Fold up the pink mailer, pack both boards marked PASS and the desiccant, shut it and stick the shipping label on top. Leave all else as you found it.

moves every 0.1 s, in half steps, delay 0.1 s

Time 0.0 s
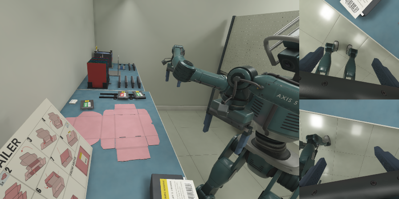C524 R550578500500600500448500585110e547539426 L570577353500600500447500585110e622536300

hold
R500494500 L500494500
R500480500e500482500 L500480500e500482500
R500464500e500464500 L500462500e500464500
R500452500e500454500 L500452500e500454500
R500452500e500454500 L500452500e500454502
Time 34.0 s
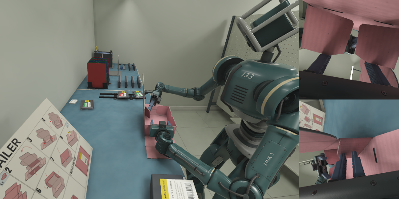C524 R511620473467550420496584554014e605602520 L528611430500514599400499500076e586606327

hold
hold
hold
R531500527
R563498557
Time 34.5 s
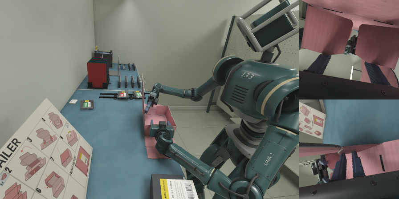C524 R508620471467550420496584554014e601602518 L528611430500514599400499500076e586606327

R564494581503504492500
R549492593504508484500
R536492600506510481500
R532494604506512477500
R530496604507512475500
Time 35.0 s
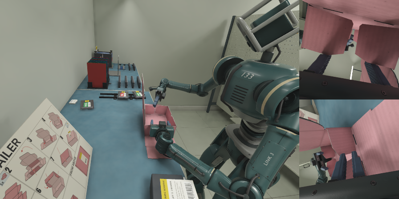C524 R523619494468556424508582557014e615595528 L528611430500514599400499500076e586606327

R530498604507512475500
R530502604509512475500
R528506601508512477500
R526522599506510479500
R523540591506510481500
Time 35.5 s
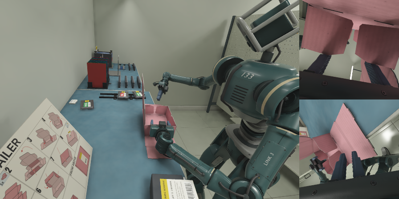C524 R531619521473567431533574559014e618584537 L528611430500514599400499500076e586606327

R513568568
R504588537503502494500
R497594494
R491576465
R490524457
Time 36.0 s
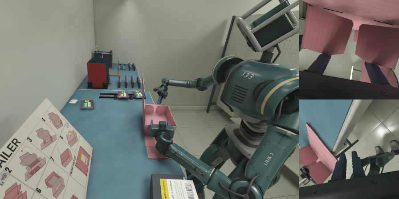C524 R534638531476571433541570559014e614586535 L528611430500514599400499500076e586606327

R492470461
R497434472
R498426478e520472522
R500450484
hold
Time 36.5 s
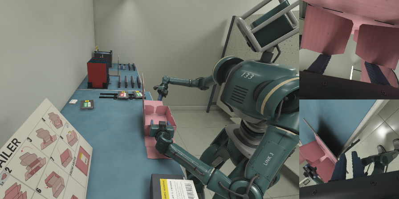C524 R532627523476571434540569560014e618585536 L528611430500514599400499500076e586606328

hold
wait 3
R498502500
R496502500
hold
hold
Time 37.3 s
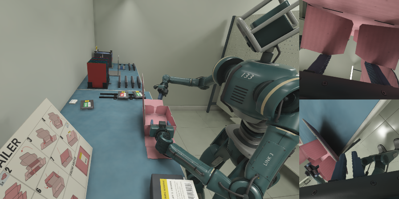C524 R532627523476571434540570559014e618584537 L528611430500514599400499500076e586606327

hold
R503464474510494499540
R507428448518486500540
R511414433526480499540
R509422429528478497540
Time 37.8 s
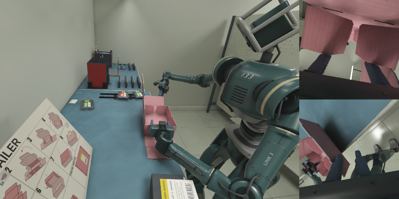C524 R533617516480577439536564568033e619581539 L528611430500514599400499500076e586606327

R510438417530476497540
R509454406532474499533
R507474406538468498500e427508485
R502490416546464499500e403532464
R495514429550462499500e398528456
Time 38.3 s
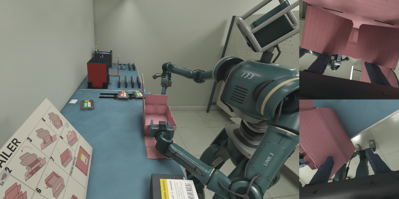C524 R536604496492591460521540589074e609573542 L528611430500514599400499500076e586606327

R492534443548464499500e407506461
R492546459540468498500e431496471
R494552477528476499500e458498480
R497556494514488497500e487506491
R499560506504496498500
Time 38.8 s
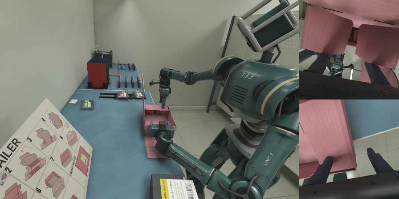C524 R534612483499600498494502600079e588576533 L528611430500514599400499500076e586606328

R498558518
R497554526
R498534520
hold
hold
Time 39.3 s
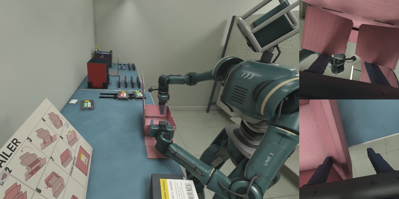C524 R534624486500600500492500600080e591578534 L528611430500514599400499500075e586606327

hold
R498512502500500500460
R498522500500500500460
R498526496500500500460
R498522496502500500460
